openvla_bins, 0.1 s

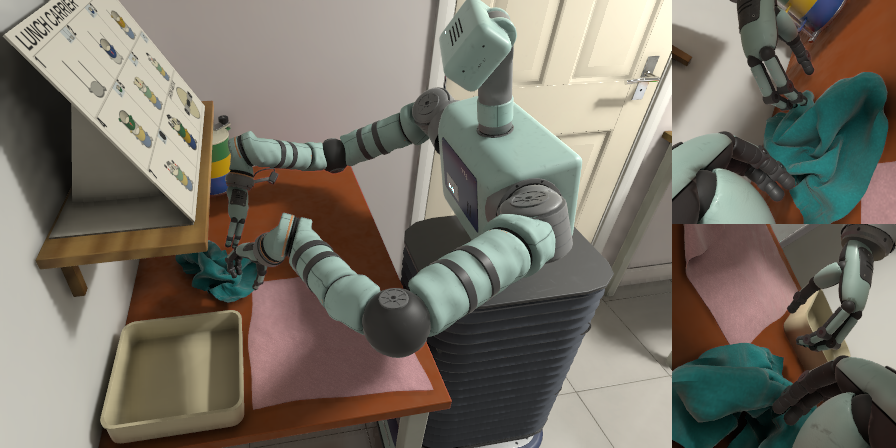R -239 30 1105, -30 80 52, 9 56 -82, 40, tips 13 13 105, 18 65 106, 4 66 105. L -187 114 995, -22 80 55, 80 48 -37, 40, tips 12 -13 105, 18 -65 105, 4 -66 105. Base. Camera 753, 1 -80 -59

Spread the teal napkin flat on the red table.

122 128 131 128 128 128 126 128 128 128 128 128 128 128 128 128 121 128 131 128 128 128 126 128 128 128 128 128 128 128 128 128 128 128 128
